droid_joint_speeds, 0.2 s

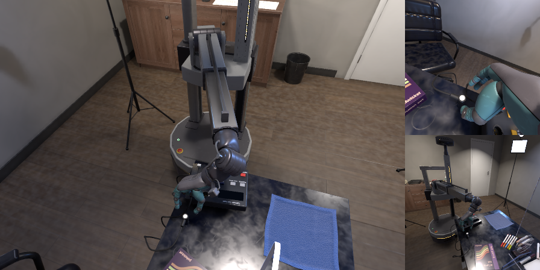R joints -23 90 291 -42 -89 123, 843 188 86, 37 -1 -93, -4 -100 -1, 48, tips 15 16 122, 24 79 123, 6 79 123, -9 31 78, -18 32 70. Torso joints 521. Camera 1175 375 814, -65 -24 -72, -32 95 -3

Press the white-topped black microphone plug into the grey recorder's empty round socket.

[0.01, -0.02, 0.008, 0.00, 0.02, 0.01, 0.50, -0.002, 0.005, -0.001, 0.000, 0.000, 0.000, 0.000, 0.000, 0.000, 0.000, 0.000, 0.000, 0.000, 0.000, 0.000, 0.000]
